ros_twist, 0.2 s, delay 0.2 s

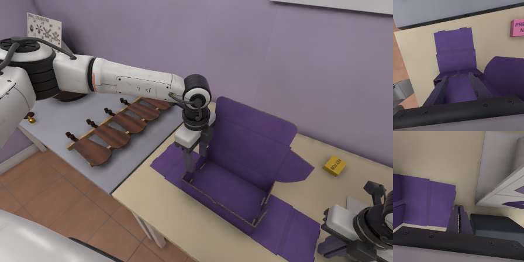R 370 -242 14, 0 3 -100, -24 -97 -3, 4. L 467 156 84, 1 0 -100, 97 -23 1, 64. Base. Camera 144 29 570, 65 26 -71, 36 -93 0

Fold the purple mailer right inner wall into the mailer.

right_twist: {linear: {x: 0.001, y: 0.002, z: -0.005}, angular: {x: 0.00, y: 0.00, z: 0.00}}
right_gripper: {position: 0.013}
left_twist: {linear: {x: 0.000, y: 0.000, z: 0.000}, angular: {x: 0.00, y: 0.00, z: 0.00}}
left_gripper: {position: 0.064}
cmd_vel: {linear: {x: 0.000, y: 0.000}, angular: {z: 0.00}}
